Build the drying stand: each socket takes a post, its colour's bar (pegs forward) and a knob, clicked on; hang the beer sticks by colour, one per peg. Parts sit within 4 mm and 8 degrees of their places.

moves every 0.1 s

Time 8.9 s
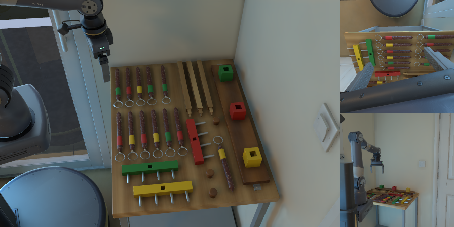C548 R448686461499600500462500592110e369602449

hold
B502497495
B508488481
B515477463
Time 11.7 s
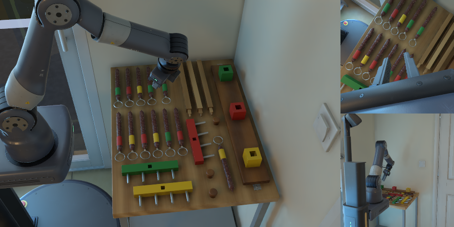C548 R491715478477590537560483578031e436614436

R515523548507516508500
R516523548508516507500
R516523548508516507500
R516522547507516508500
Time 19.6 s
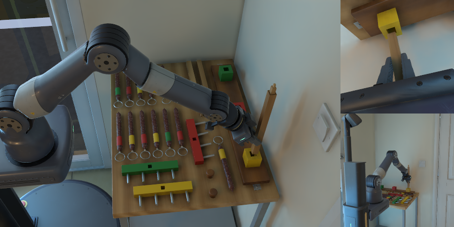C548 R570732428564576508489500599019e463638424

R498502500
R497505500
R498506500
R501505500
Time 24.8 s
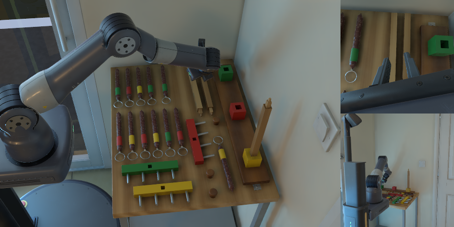C548 R528744519492580559591482536031e466651456

R489504539510510512500
R489505538510511511500
R490507536510511512500
R490508534509510511500
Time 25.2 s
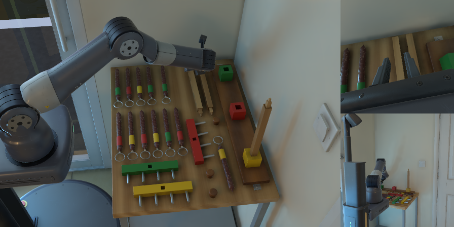C548 R524747536489569571598495519031e467658462

R493513524507508508500
R496515514505505505500
R498510505503502503500
hold
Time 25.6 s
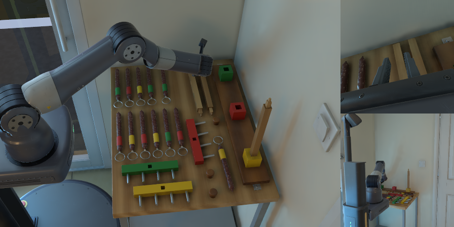C548 R523752542489564576599502513031e468665465

hold
hold
R499509499
R499519499499500499500
R499522499
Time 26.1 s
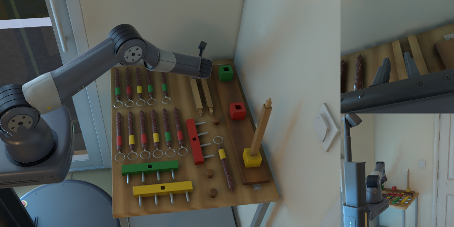C548 R523756542489565576599501513031e469668466

R499517499
R500512499
R499509499
R499504499
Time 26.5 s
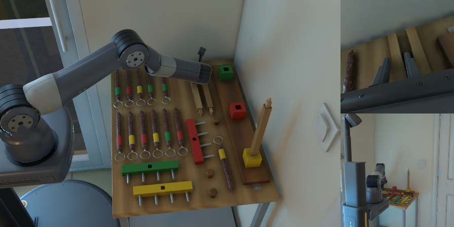C548 R523763542490565576599501513031e470672466

hold
hold
R499499499501500500469
hold
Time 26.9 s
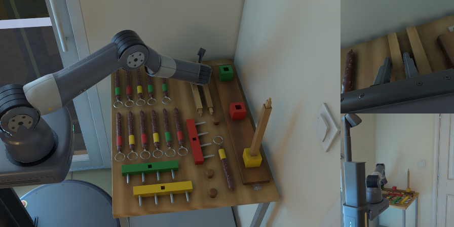C548 R523763542490564576599501513023e470673466

R500499499500500500500
hold
hold
hold
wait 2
